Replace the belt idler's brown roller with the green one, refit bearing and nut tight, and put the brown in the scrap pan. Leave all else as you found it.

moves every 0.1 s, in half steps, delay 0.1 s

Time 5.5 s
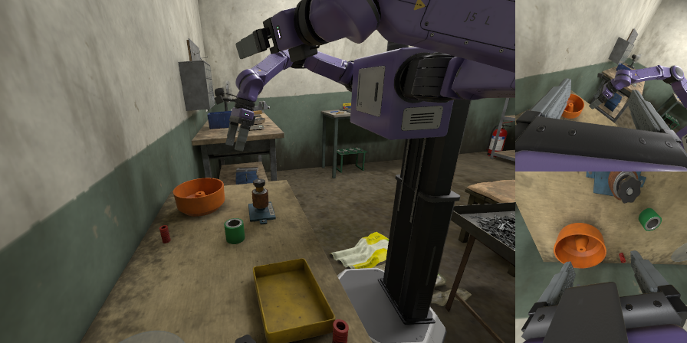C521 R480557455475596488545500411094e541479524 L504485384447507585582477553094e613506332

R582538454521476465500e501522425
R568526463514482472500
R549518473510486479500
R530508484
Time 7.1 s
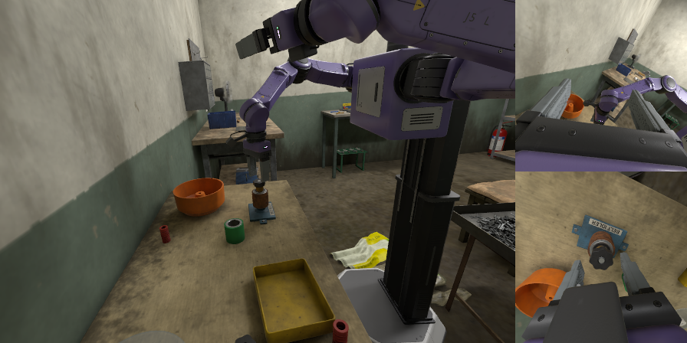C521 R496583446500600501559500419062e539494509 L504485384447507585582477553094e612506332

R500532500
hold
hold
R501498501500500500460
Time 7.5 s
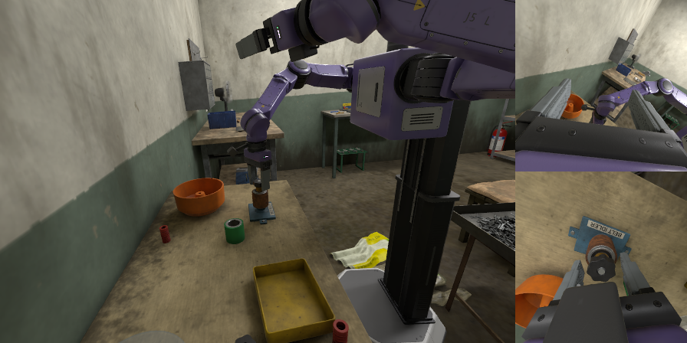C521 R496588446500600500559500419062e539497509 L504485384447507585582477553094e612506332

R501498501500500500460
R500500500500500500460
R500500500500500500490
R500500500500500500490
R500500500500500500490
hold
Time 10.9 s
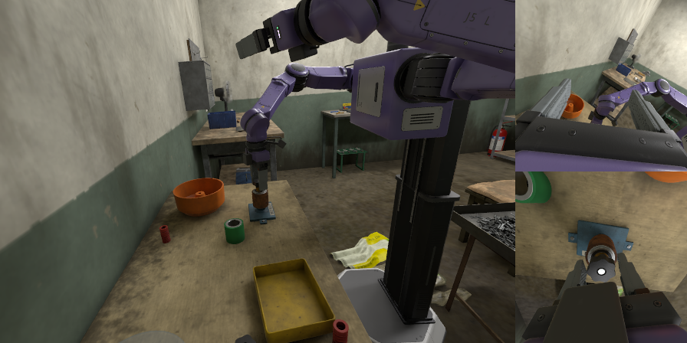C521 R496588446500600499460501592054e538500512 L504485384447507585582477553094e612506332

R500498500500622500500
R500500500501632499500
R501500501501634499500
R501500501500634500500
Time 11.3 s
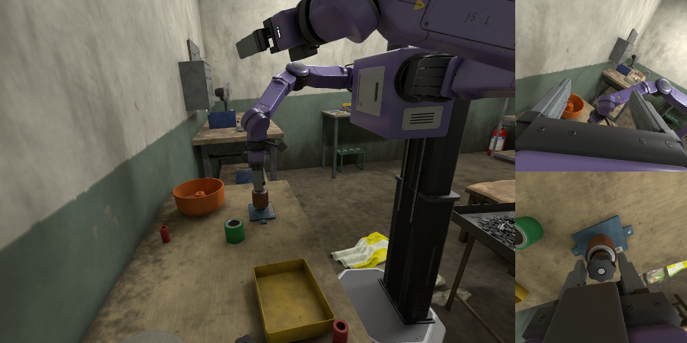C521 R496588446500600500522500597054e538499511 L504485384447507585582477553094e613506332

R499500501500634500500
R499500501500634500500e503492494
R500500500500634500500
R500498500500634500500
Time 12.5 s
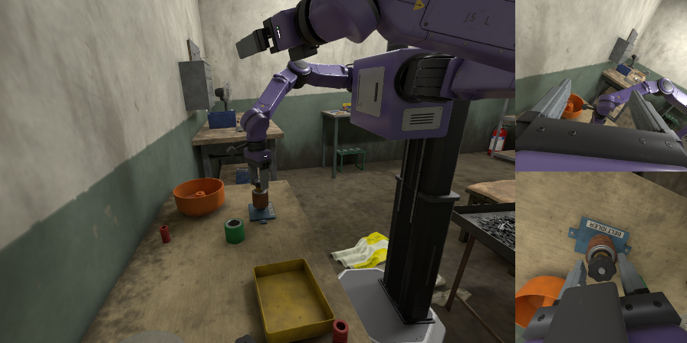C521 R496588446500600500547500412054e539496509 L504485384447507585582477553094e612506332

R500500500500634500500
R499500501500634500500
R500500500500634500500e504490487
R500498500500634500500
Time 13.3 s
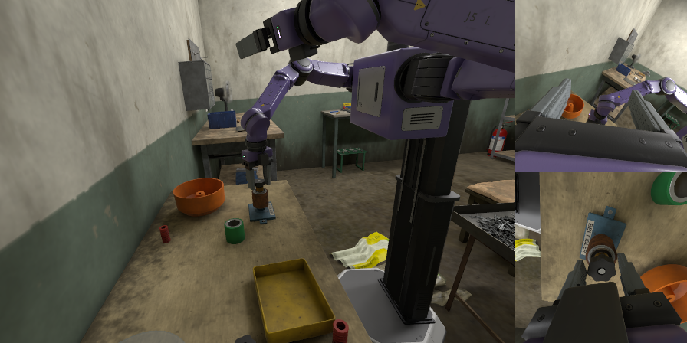C521 R496588446500600500406500466054e541493506 L504485384447507585582477553094e613506332

R500500500500634500500e506492486
R500500500500626500500
R501500501500588500500
R500498500500546500500
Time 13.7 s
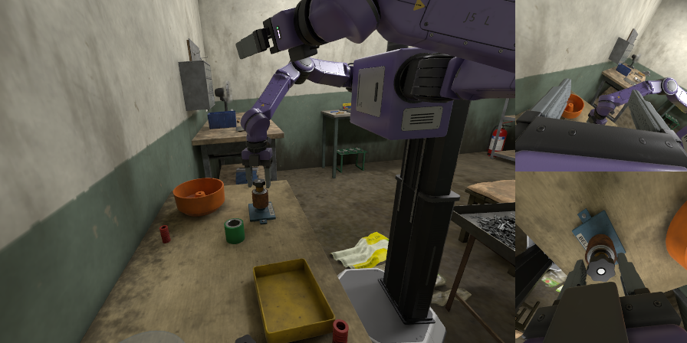C521 R496588446500600500406500534054e541492505 L504485384447507585582477553094e613506332

hold
hold
hold
R500500500499494499460
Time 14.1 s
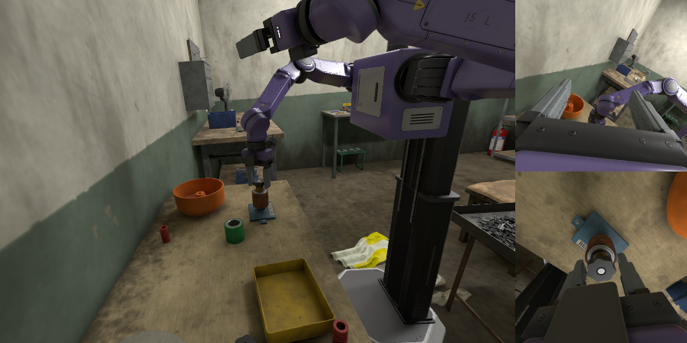C521 R496588446500600500415500552054e542492504 L504485384447507585582477553094e612506332

R500500500500482500460
R501500501500444500460
R501500501500406500490
R501500501500378500490
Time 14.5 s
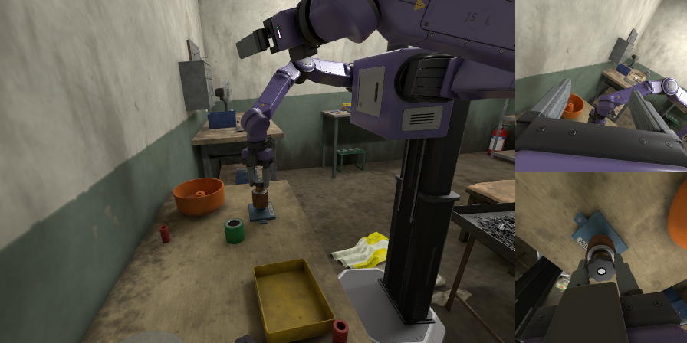C521 R496588446500600500404500527043e541493505 L504485384447507585582477553094e612506332

R501500501500368500490e496506507
R501500501500366500500
R501500501500366500500
R501500501500366500500
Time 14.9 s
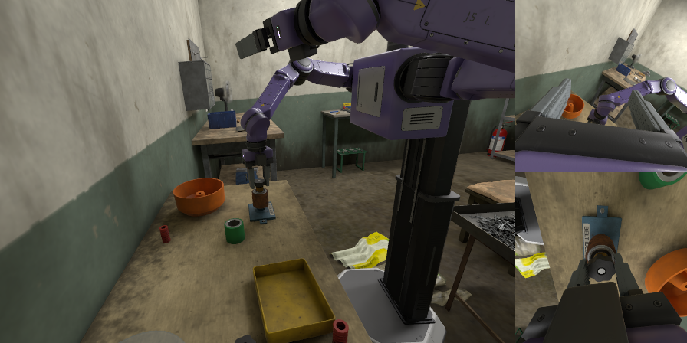C521 R496588446500600500413500451043e540494506 L504485384447507585582477553094e613506332

R501500501500366500500
R501500501500366500500
R501500501500366500500
R501500501500366500500e499504504
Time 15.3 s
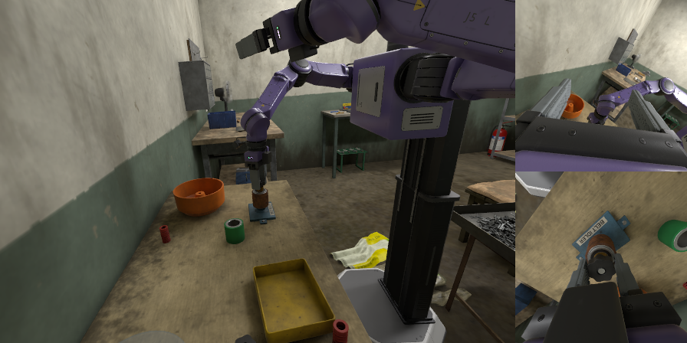C521 R496587446500600500476500403043e539496508 L504485384447507585582477553094e613506332

R501500501500366500500
R501500501500366500500
R501500501500366500500
R501500501500366500500
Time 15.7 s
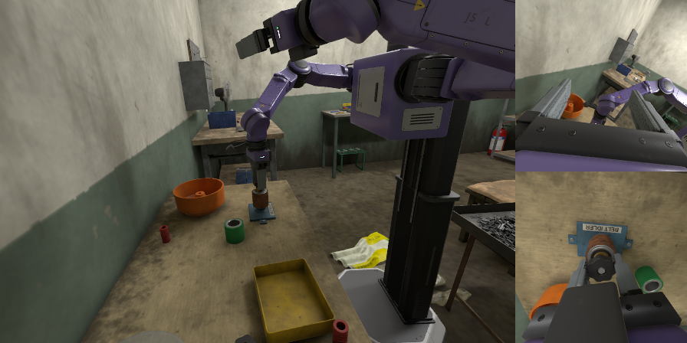C521 R496587446500600500553500415043e539496509 L504485384447507585582477553094e612506332

R501500501500364500500
R501500501500364500500
R501500501500366500500e500500500
R501500501500366500500
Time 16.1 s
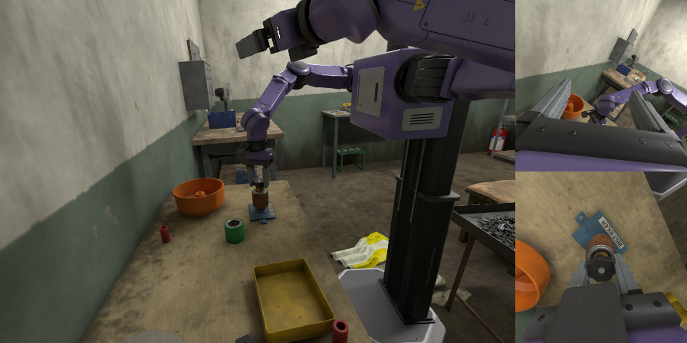C521 R496587446500600500596500471043e539498510 L504485384447507585582477553094e612506332

R501500501500366500500
R501500501500366500500
R501500501500366500500
R500500503500366500500
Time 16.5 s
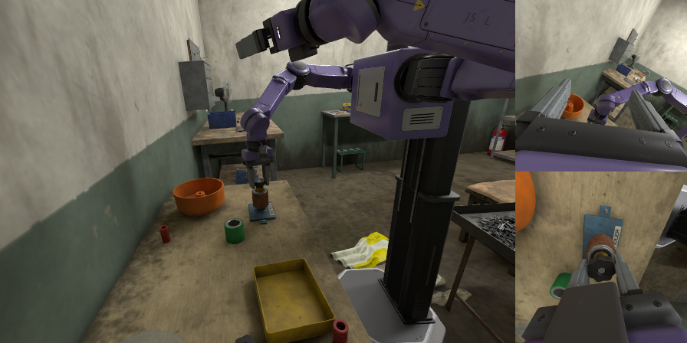C521 R496587446500600500588500548043e539498510 L504485384447507585582477553094e612506332

R500500503500366500500
R501500501500366500500
R501500501500366500500
R501500501500366500500e500500500
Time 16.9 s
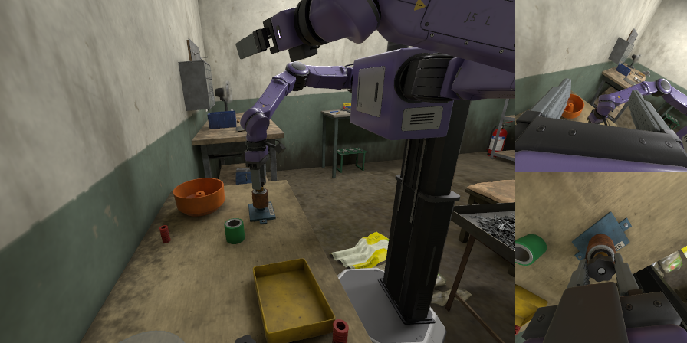C521 R496587446500600500516500599043e538499511 L504485384447507585582477553094e613506332

R501500501500372500500
R501500501500410500500
R501500501500454500500
hold
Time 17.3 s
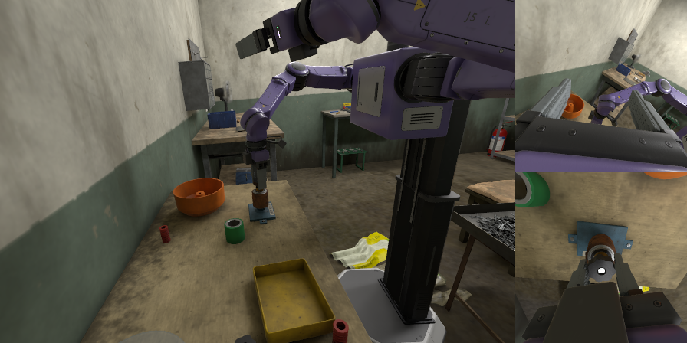C521 R496587446500600500460500592043e538499511 L504485384447507585582477553094e613506332

hold
hold
R501500501500506500511
R501500501500518500500
R501500501500556500500
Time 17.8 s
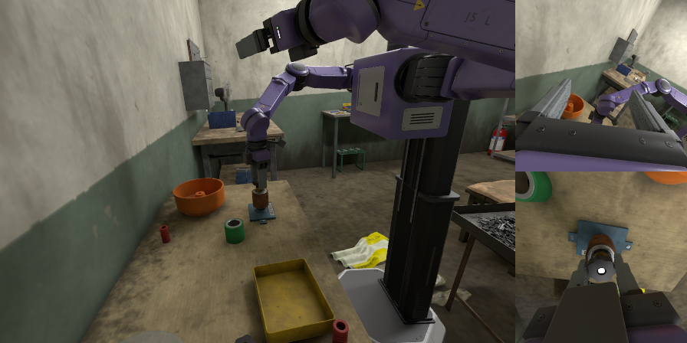C521 R496587446500600500459500591054e538499511 L504485384447507585582477553094e613506332

R499500501500594500500
R499500499500622500500
R499500499500632500500e503494494
R500500500500634500500
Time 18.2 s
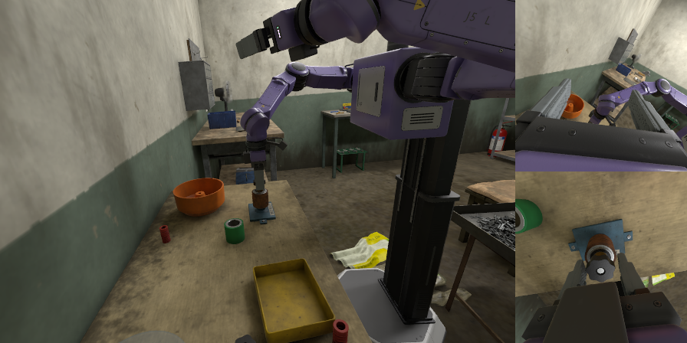C521 R496587446500600500512500599054e538499511 L504485384447507585582477553094e613506332

R500498500500634500500
R501498501500634500500
R500500500500634500500
R499500501500634500500
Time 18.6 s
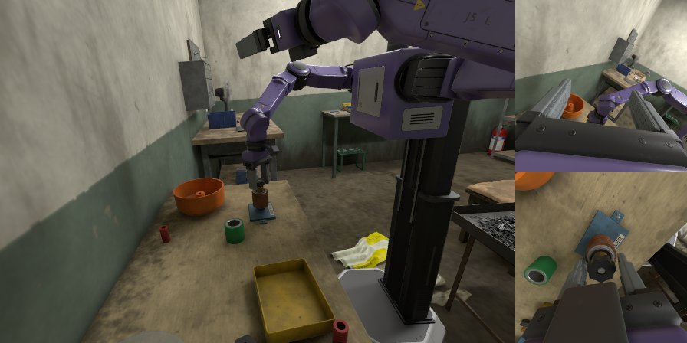C521 R496587446500600500574500568054e538499510 L504485384447507585582477553094e612506332

R500500500500634500500e501494496
R500500500500634500500
R500500500500634500500
R501500501500634500500
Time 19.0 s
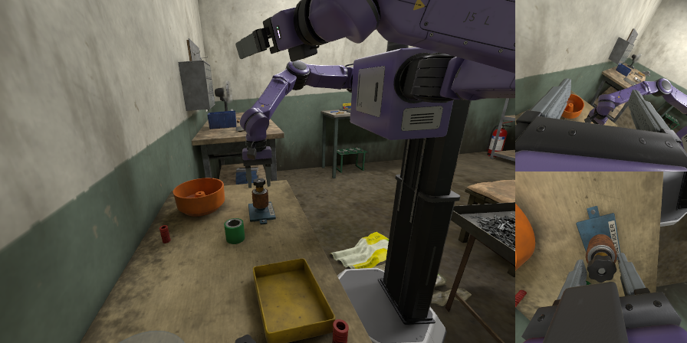C521 R496587446501600500599499484054e539498510 L504485384447507585582477553094e613506332

R499500501500634500500e503490491
R501500501500634500500
R500500500500634500500
R500498500501634501500
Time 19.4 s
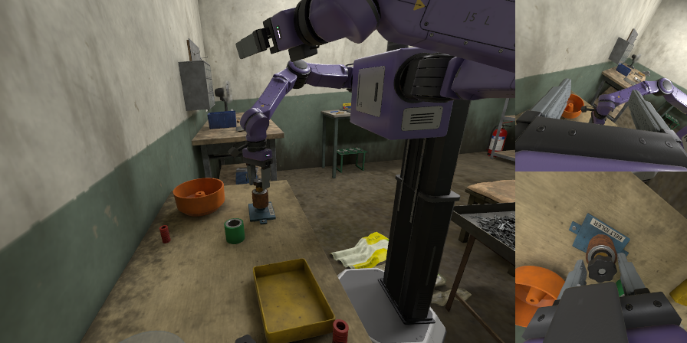C521 R496587446500600499564499423054e539496509 L504485384447507585582477553094e613506332

R500500500500634500500
R500500500500634500500
R501500501500634500500
R501500501501634499500
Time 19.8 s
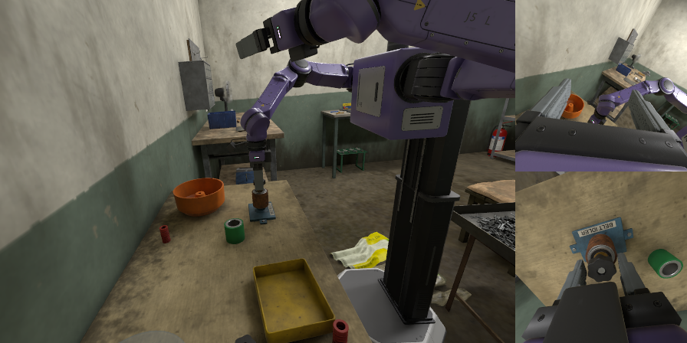C521 R496587446500600499489499401054e539496508 L504485384447507585582477553094e613506332

R500498500500634500500e504490487
R500498500500634500500
R500498500500634500500
R501500501500634500500
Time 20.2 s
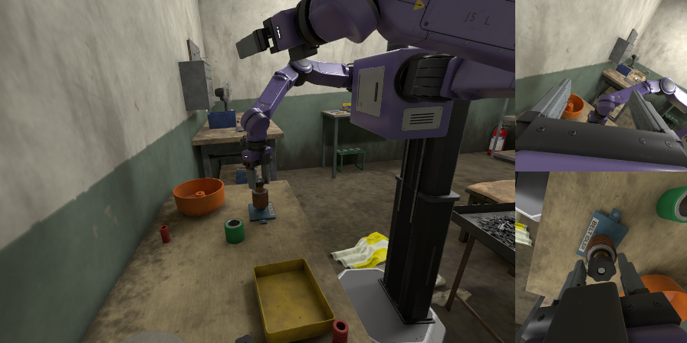C521 R496587446500600500421500439054e540494507 L504485384447507585582477553094e613506332

R500500500500634500500
R500500500500634500500e507488487
R500500500500626500500
R500500500500590500500
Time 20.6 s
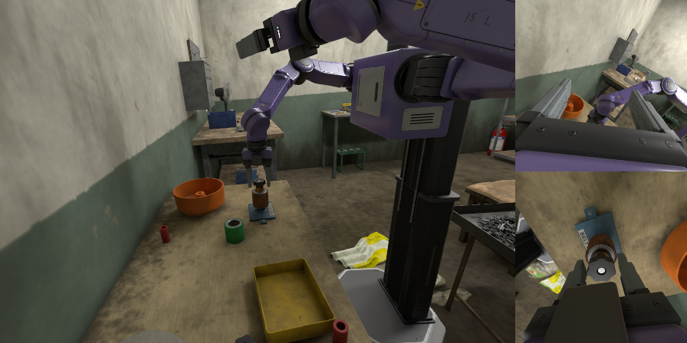C521 R496587446500600500403500525054e541492505 L504485384447507585582477553094e613506332

hold
hold
hold
hold
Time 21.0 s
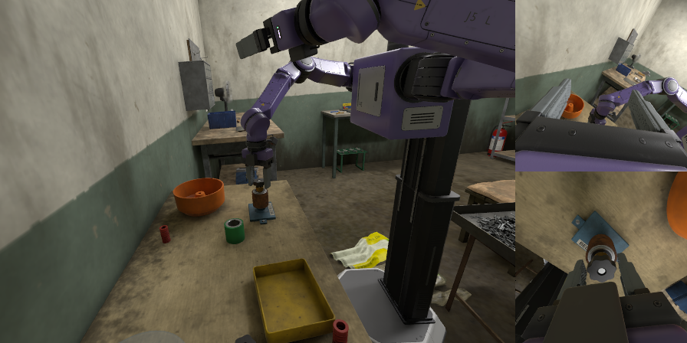C521 R496587446500600500415500552054e542492504 L504485384447507585582477553094e613506332

R501500501500494500460
R501500501500482500460
R501500501500446500460
R501498501500406500490
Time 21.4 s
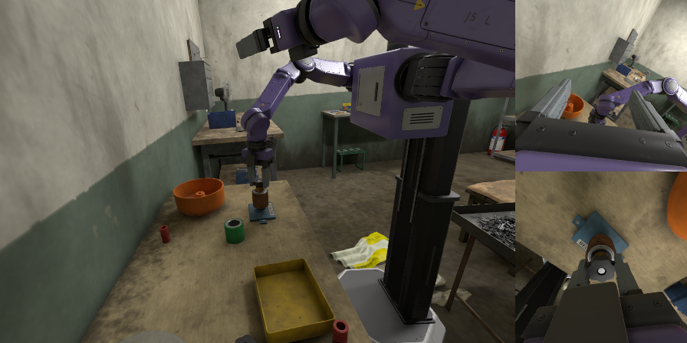C521 R496587446500600500413500549043e541492504 L504485384447507585582477553094e613506332

R501498501500378500490
R501498501500368500490
R501498501500366500500
R501498501500366500500e496508507
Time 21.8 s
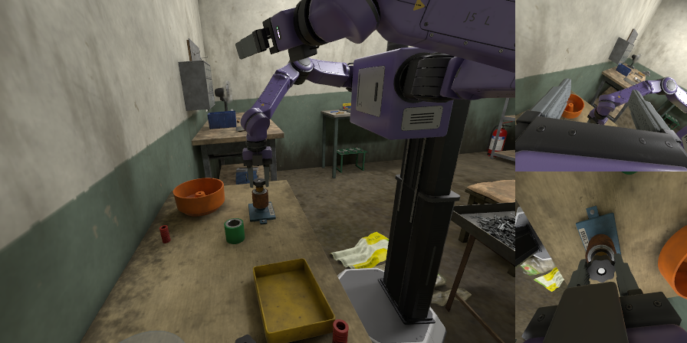C521 R496587446500600500402500479043e540494507 L504485384447507585582477553094e613506332

R501498501500366500500
R501498501500366500500
R501496501500366500500
R501496501500366500500
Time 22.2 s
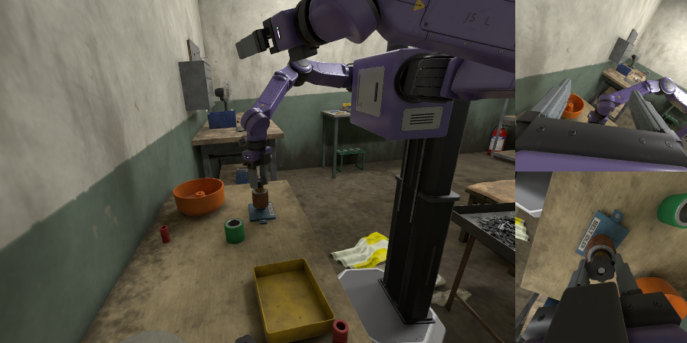C521 R496587446500600500448500415043e540495508 L504485384447507585582477553094e613506332

R501496501500366500500e497504503
R501496501500366500500
R501496501500366500500
R501496501500366500500
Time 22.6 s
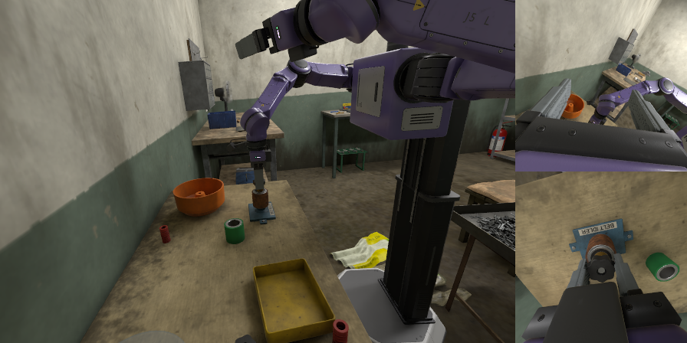C521 R496587446500600500525500403043e539496509 L504485384447507585582477553094e613506332

R501496501500366500500
R501494501500366500500
R501494501500366500500
R501494501500366500500e500498500
